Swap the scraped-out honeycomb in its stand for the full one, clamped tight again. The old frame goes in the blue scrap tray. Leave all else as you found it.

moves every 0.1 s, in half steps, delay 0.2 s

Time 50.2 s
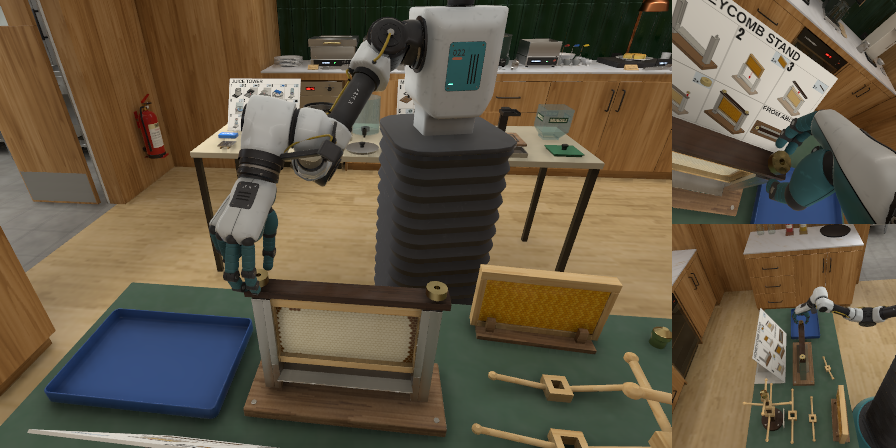C531 R469589362501600499457500410040t515520624i524575626m506574625r491539563l478540558e488579455

R504496502504616502500t500511500i499489500m500489500
R504496502504612502500t500501500i500499500m500499500
R503496504503602504500t500507498i500497499m500497499r499500499l500500499
R504496505503568504500t502514495i499494497m500495497r499500497l500500497
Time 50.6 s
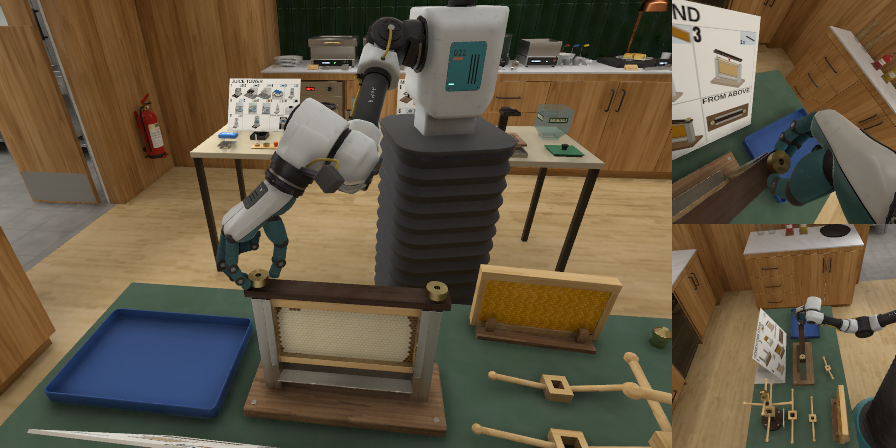C531 R469589362501600499404501471025t515527624i524568626m506567625r491540566l479539559e507577442

R503494504502526501500t502520494i499491498m500492497
R501494503500472500500t502515496i499492498m500494498r500500497l501500497
R500494504500428500500t502511498i499492499r500500497l501501498
R500494504500400500500t502512497l501501498
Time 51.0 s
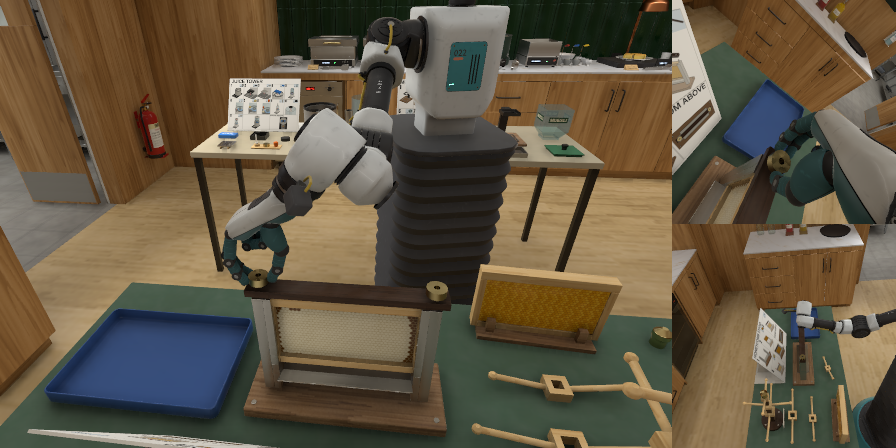C531 R469589362500600500400500509022t514530623i524567625m506567624r490540563l479539557e514567433

R501494503500388500500t502515496i499491498m499494499r500500497l500500498
R504496502500384500500t501518494i499490497m499493498l500500498
R504496502500384500500t501519494i498489497r500501497l500500498
R504496502501382498500t501521494i498487497m500491497l500501498
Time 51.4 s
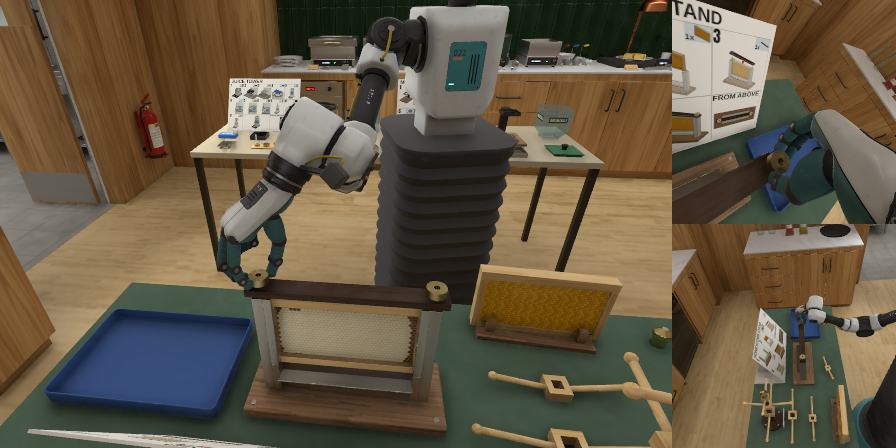C531 R469589362500600500414500450023t516529624i524567625m506566624r490540560l479540554e505578444

R504496502501382498500r500501498
R505496503499388497500
R504496505499394497500t502520493r500501499l500501499
R504496505500400496500
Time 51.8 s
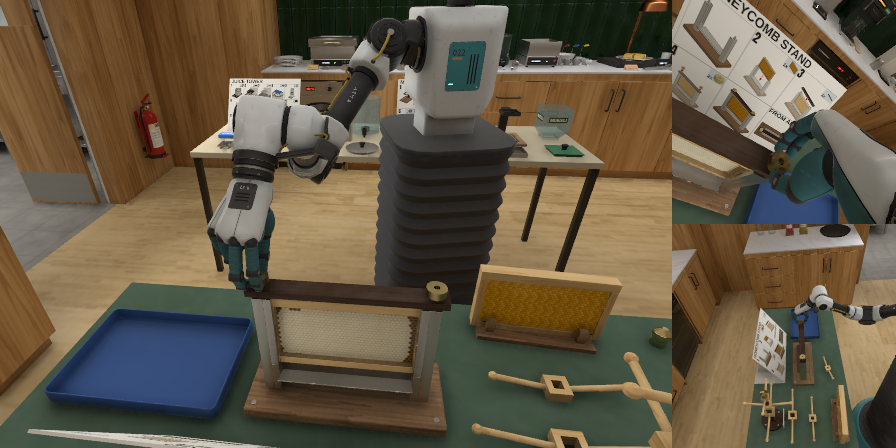C531 R469589362498600501490501400022t515530624i524567626m506566625r490541557l478541552e486577455

R505496503502402496500
R505496503501406498500r499502499
R507496504499434497500
R506496505
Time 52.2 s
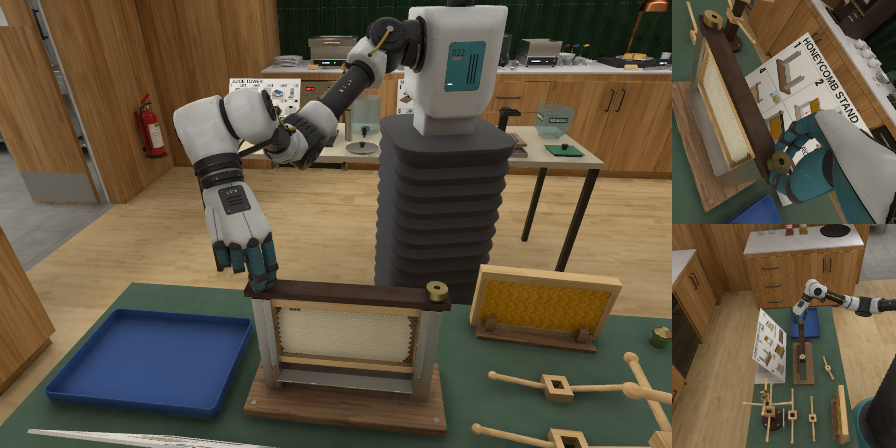C531 R469589362499600501558501418022t514530624i524567626m506566625r490542556l478542551e479567452

R505496507501494498500
hold
R503496504500500500500
hold
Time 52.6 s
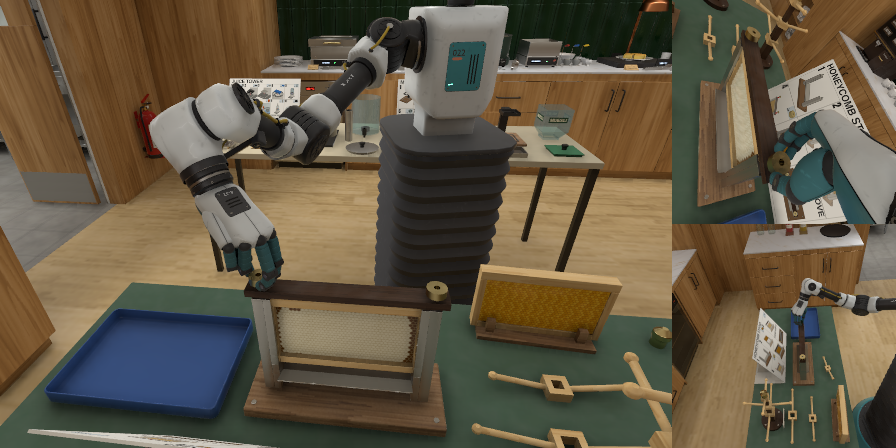C531 R469589362500600500573500432022t514529624i523566626m506565625r489543556l478542551e481561446

hold
R504496505
R503496504500500500500
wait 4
R504496505t502512497i499493498m500495498
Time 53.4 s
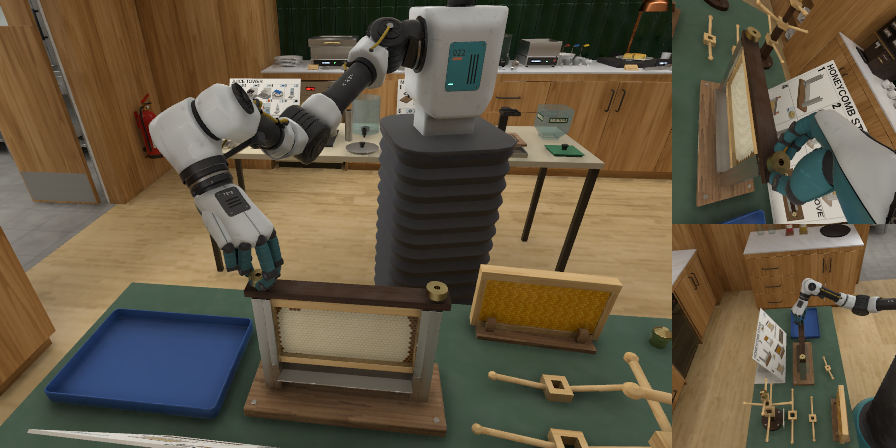C531 R469589361500600499574500432022t514529624i523566626m506565625r489543556l478542551e481561446

R505496507503504499500t500501500i500499500m500499500
R505496507503536499500t500498500i500502500m500502500
R503496506502570501500t500496500i500504500m500504500
R503496506500590500500t501493500i500508500m500508500r500499502l500499501
R504496505498598499500t501493500i500506500m500508500r500498504l501498503
R504498502499602502500m500504500r501497505l501498506
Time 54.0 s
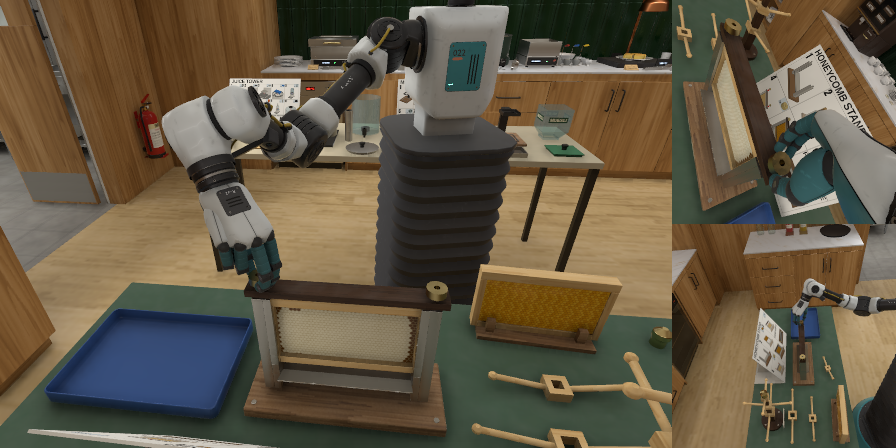C531 R469589362500600501555501417027t513526624i524568626m506568625r489543556l478542551e479566451

R504498500499608502500t501498500r500499506l500500504
R505498498500612500500r500500504l500500503
R504498500500616500500r500501503l500500502
R504496500502618501500t500505500i500495500m501495500r500499503l501499503
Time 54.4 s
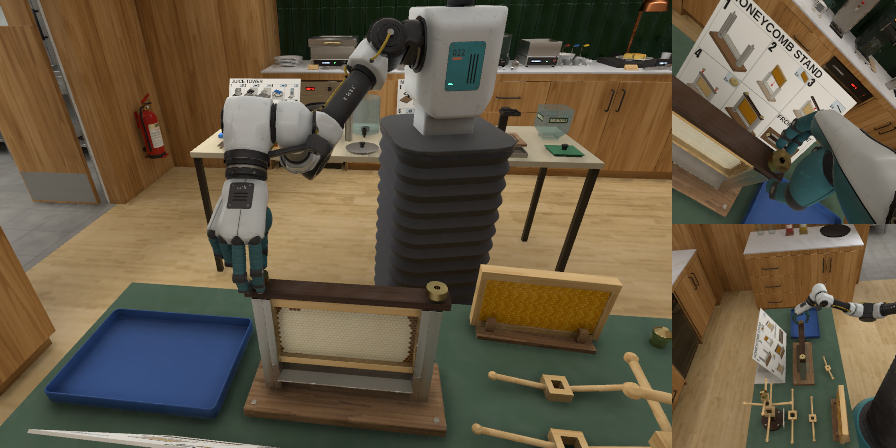C531 R469589362500600500485500401040t514520624i524574626m506575625r490540561l478540556e484577456

R504496502504618502500r500499503
R504496502503614504500t500512500i500488500m500488500
R504496502501610503500t501503500i500497500m500499500
R505496503502602501500t501510497i499494498m500496498r500501498l500500498
